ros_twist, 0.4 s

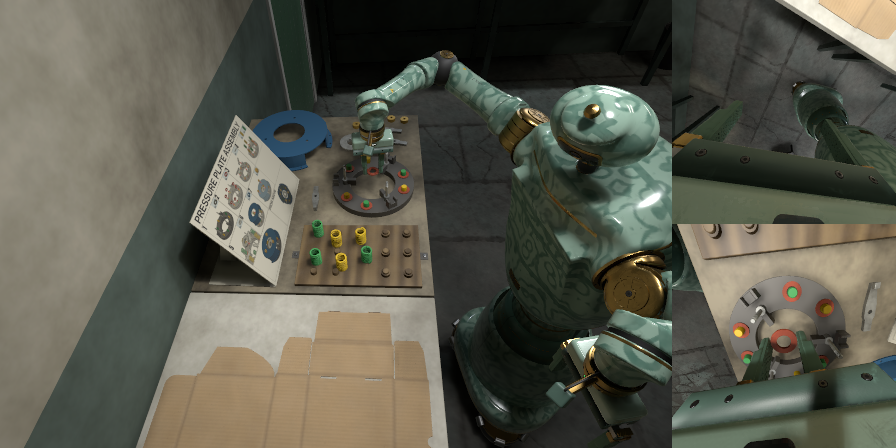R 468 -356 114, 0 1 -100, 100 -8 0, 35. L 284 378 221, 0 0 -100, 0 -100 0, 110. Base. Camera 633 543 925, -3 -66 -75, -99 14 -8

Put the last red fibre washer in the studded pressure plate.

right_twist: {linear: {x: -0.020, y: -0.236, z: -0.027}, angular: {x: 0.00, y: 0.00, z: 0.00}}
right_gripper: {position: 0.027}
left_twist: {linear: {x: 0.000, y: 0.000, z: 0.000}, angular: {x: 0.00, y: 0.00, z: 0.00}}
left_gripper: {position: 0.110}
cmd_vel: {linear: {x: 0.000, y: 0.000}, angular: {z: 0.000}}
